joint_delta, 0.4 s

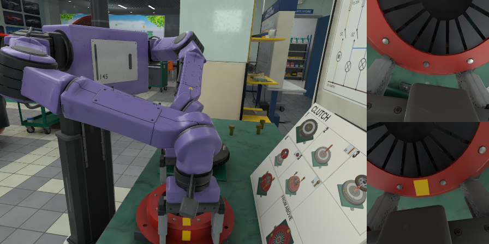R joints 84 32 78 60 -62 -88 -75, 626 -246 44, 0 -1 -100, 76 64 0, 94. L joints 99 -17 48 56 -35 -72 30, 509 -106 44, 0 1 -100, -77 -64 -1, 94. Torso joints 763. Base. Camera 822 -564 401, -54 78 -30, 81 58 4

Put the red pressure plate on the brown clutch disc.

R510503496527508498527500 L503491507483510487499499 B500500500
